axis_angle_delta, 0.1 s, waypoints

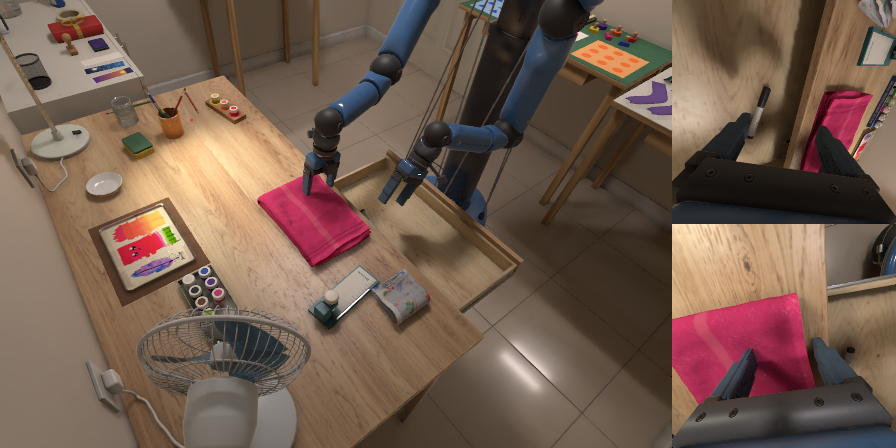R 665 -4 781, 13 0 -99, -99 -1 -13, 78. L 520 174 794, 58 1 -82, 82 1 58, 90. Base. Camera 1182 718 1656, -41 -50 -76, -81 59 5

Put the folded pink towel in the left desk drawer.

right position: 0.1 0.0 -1.1; rotation: 0.11 -0.99 -0.01 1.0
left position: 0.0 0.1 0.0; rotation: -0.30 -0.91 -0.27 0.3
base: 0.0 0.0 0.0
